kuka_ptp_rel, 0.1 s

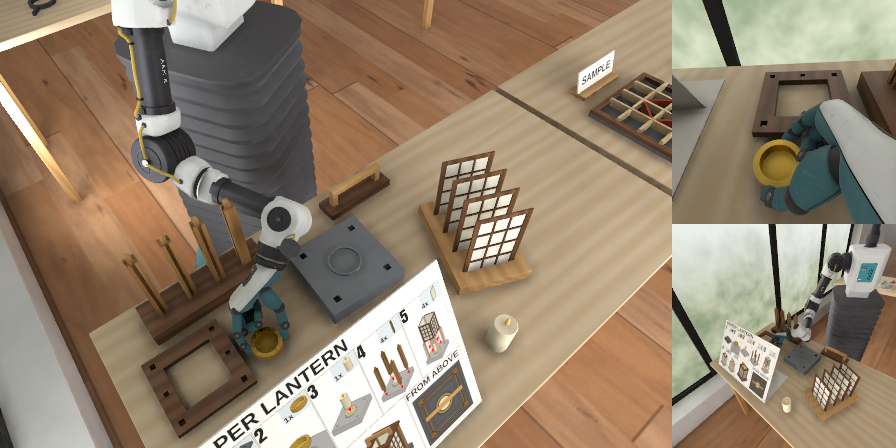R joints 0 23 86 -30 -88 149, 368 -539 26, 47 -44 -76, -69 -73 0, 34, tips 15 12 125, 15 79 125, 6 44 70, -10 40 62, -21 39 56. Torso joints 367. Base. Camera 654 -813 833, -27 55 -79, 92 39 -3

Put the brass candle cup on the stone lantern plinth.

PTP_REL {A1 -0.19, A2 -0.50, A3 3.08, A4 -0.10, A5 -0.94, A6 -2.64}
GRIP(18.9)
SET_middle({middle_x 0.0, middle_y 0.0, middle_z -1.5})
SET_ring({ring_x 0.1, ring_y -0.1, ring_z -1.4})
SET_little({little_x -0.5, little_y -1.0, little_z -0.8})
